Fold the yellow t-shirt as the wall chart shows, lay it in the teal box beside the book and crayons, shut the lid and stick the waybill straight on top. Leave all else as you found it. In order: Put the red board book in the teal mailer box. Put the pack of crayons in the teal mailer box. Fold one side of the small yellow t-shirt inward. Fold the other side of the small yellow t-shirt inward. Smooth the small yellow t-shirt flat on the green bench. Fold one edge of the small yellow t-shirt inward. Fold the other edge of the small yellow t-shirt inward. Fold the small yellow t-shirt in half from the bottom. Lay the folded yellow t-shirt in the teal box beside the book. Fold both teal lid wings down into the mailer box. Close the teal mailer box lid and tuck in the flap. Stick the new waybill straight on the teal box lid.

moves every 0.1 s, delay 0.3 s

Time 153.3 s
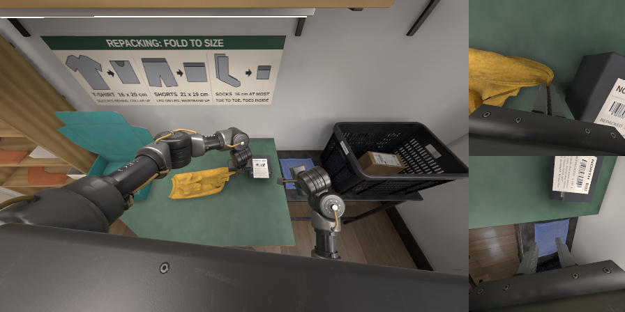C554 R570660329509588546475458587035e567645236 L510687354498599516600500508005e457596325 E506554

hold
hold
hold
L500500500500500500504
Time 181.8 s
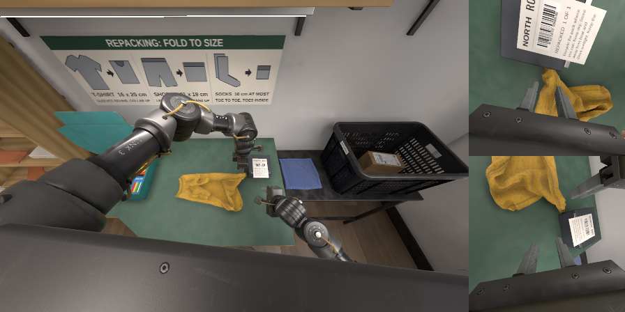C554 R536671317478578559504440580035e599639228 L513674353500600500498500400034e465571332 E506554

Re526476541
Re522475542
Re518474542
R499501498e515473542
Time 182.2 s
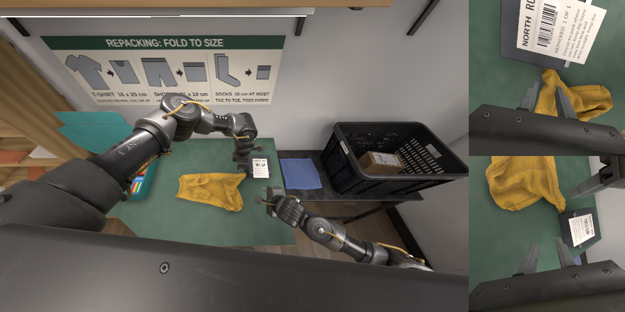C554 R536671317478577559504440580035e613632243 L513674353500600500498500400034e465571332 E506554

Re511472542
Re508472541
Re504471541
Re501470541
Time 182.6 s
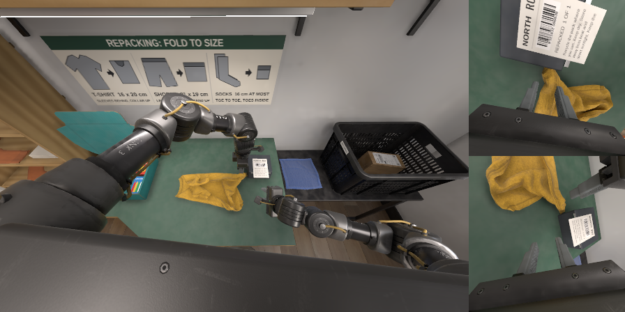C554 R536671317478577559504440580035e621622259 L513674353500600500498500400034e465571332 E506554

Re497469541
Re493465546
Re487453562
R502499502500500500500e483450562
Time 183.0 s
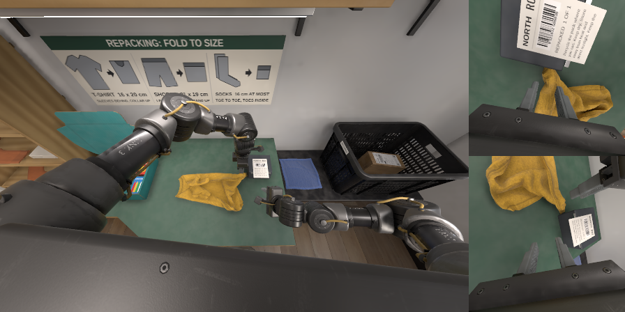C554 R536672317478577559504440580035e623612273 L513674352500600500498500400034e465571332 E506554

Re487471534
hold
hold
hold
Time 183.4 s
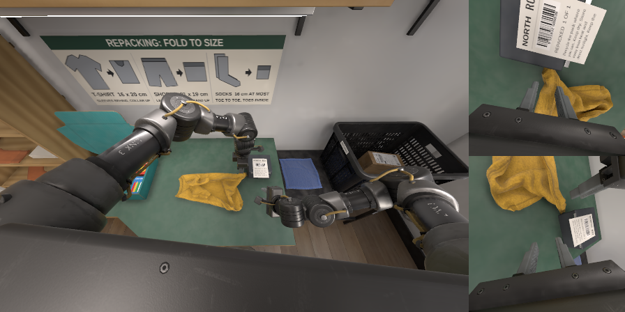C554 R536671317477577559504440580035e618596293 L513674352500600500498500400034e466571331 E506554

hold
hold
R494502499497500499500
R490502496495500498500
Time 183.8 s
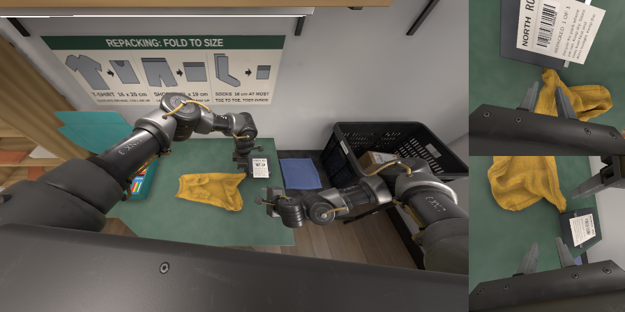C554 R536671317477578559504440580035e617595295 L512674353500600500498500400034e465571332 E506554

R490502496493501497500e487513500
R491502496492501497500e478514504
R491503496492501496500e468511512
R489504496491501496500e460506519
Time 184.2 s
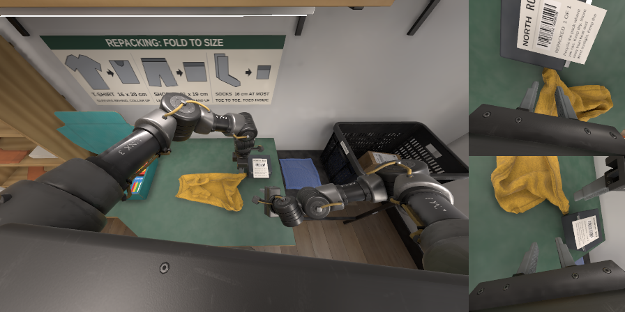C554 R533672316478580556503444582035e616596295 L513674353500600500498500400034e465571332 E506554

R487504496490501495500e456500523
R486504495489501495500e455491526
R485503494489501495500e456483527
R485503494489502495500e458479526
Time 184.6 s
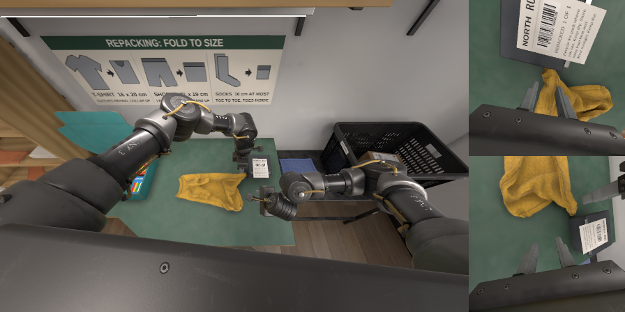C554 R528673315483587545502454589035e602601300 L513674352500600500498500400034e465571332 E506554

R485503494489502495500e461478523
R485504494489501495500e464478519
R485504494489501495500e467479516
R485503494489501495500e469481513
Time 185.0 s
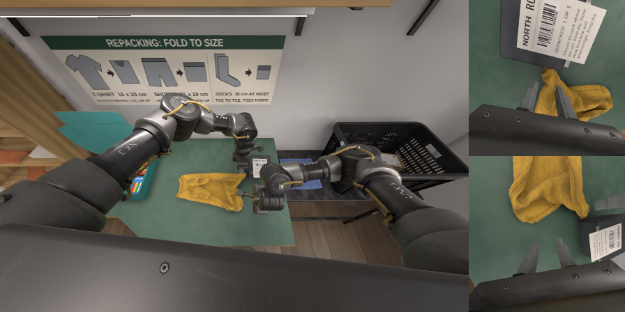C554 R523674313488593534502466594035e590596308 L513674353500600500498500400034e465571332 E506554

R484503494489501496500e469481511
R485503494489501496500e470480510
R484503494489501496500e472484507
R487502495490501496500
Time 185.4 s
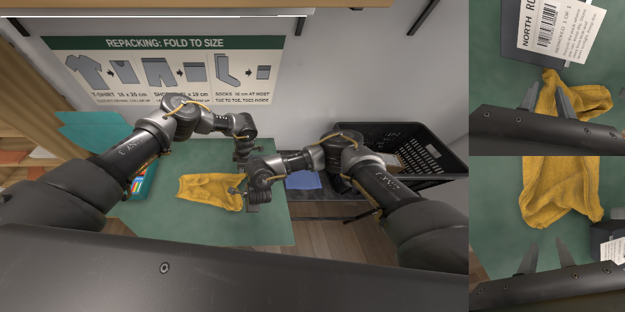C554 R518675311494598521501479598035e577588315 L513674353500600500498500400034e465571332 E506554

hold
hold
hold
hold
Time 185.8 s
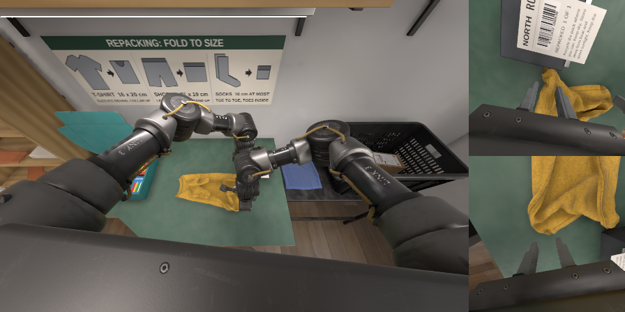C554 R512677309500600507502493600035e566582318 L513674353500600500498500400034e466571332 E506554

hold
R498503501 L500505498500500500466
R497507503499500500500 L501510495
R497510504498500500500 L502514494
